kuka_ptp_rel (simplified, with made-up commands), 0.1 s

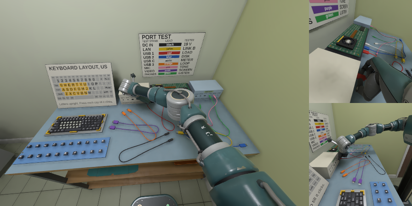R joints 81 -4 -98 46 -125 98 -24, 682 12 41, 37 3 -93, -10 -99 -7, 4, tips 16 33 106, 18 59 109, 7 45 63, -10 44 56, -22 42 51. Torso joints 661. Base. Head -4 45. Camera 133 -8 565, 70 -5 -71, -7 -100 0

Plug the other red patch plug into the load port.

PTP_REL {A1 -0.03, A2 0.04, A3 0.48, A4 -0.56, A5 0.32, A6 -0.42, A7 -0.19}
GRIP(0.0)
